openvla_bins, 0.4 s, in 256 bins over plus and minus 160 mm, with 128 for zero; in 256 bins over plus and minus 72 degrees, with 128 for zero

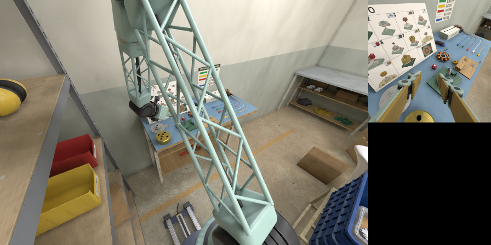R -105 -55 976, 31 7 95, 91 25 -32, 50. Base. Camera 744, 0 -77 -64

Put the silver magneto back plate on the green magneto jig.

68 157 162 120 126 131 72 128 128 128
